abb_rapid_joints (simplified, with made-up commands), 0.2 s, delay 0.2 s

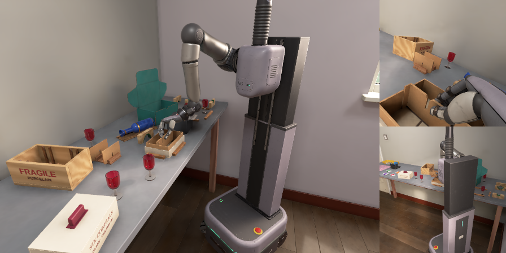R joints 119 -7 5 127 22 65 44, 473 -131 56, 51 28 -81, 67 -72 17, 1, tips 13 32 105, 18 46 106, 4 45 105, -11 40 103. Torso joints 765. Base. Camera 886 632 468, -54 -75 -39, -81 59 0
MoveAbsJ [119.4,-7.0,5.1,127.4,21.7,65.0,44.3], v10, fine, tool0;
g_MoveTo 0.7;
Set_thumb [13.2,32.2,105.0];
Set_index [17.8,46.0,106.4];
Set_middle [3.8,45.1,104.6];
Set_ring [-10.9,40.1,102.9];
Set_torso [765.1];
Set_base [0.0,0.0,0.0];

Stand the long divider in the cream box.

MoveAbsJ [120.2,-7.1,5.4,127.9,22.0,64.8,44.1], v20, fine, tool0;
g_MoveTo 0.0;
Set_thumb [14.2,46.1,100.1];
Set_index [17.0,36.3,102.7];
Set_middle [3.8,43.2,104.0];
Set_ring [-10.7,38.7,102.5];
Set_base [0.0,-0.1,0.0];
